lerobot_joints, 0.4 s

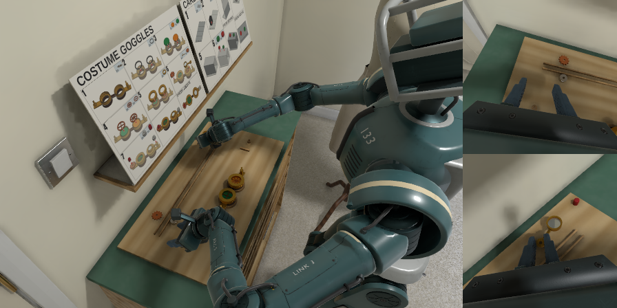R joints 62 17 -81 63 21 -73 -90, 653 -179 54, 58 -37 -73, -53 -85 1, 17. L joints 76 54 -108 109 23 -53 -92, 531 243 81, 68 1 -73, 2 -100 1, 52. Torso joints 443. Base. Camera 196 625 911, 27 -65 -71, -92 -39 0
{"right_j1.pos": 61.5, "right_j2.pos": 16.9, "right_j3.pos": -81.1, "right_j4.pos": 62.6, "right_j5.pos": 20.8, "right_j6.pos": -73.3, "right_j7.pos": -90.4, "right_grip.pos": 15, "left_j1.pos": 75.9, "left_j2.pos": 53.7, "left_j3.pos": -107.9, "left_j4.pos": 109.1, "left_j5.pos": 22.9, "left_j6.pos": -53.4, "left_j7.pos": -91.9, "left_grip.pos": 47, "t1.pos": 442.7, "forward.pos": 0.0, "left.pos": 0.0, "turn_left.pos": 0.0}

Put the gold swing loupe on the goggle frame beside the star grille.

{"right_j1.pos": 60.4, "right_j2.pos": 29.9, "right_j3.pos": -81.8, "right_j4.pos": 82.1, "right_j5.pos": 26.3, "right_j6.pos": -68.5, "right_j7.pos": -101.5, "right_grip.pos": 10, "left_j1.pos": 75.9, "left_j2.pos": 53.7, "left_j3.pos": -108.0, "left_j4.pos": 109.1, "left_j5.pos": 22.9, "left_j6.pos": -53.4, "left_j7.pos": -91.9, "left_grip.pos": 47, "t1.pos": 442.6, "forward.pos": -0.1, "left.pos": 0.0, "turn_left.pos": 0.0}
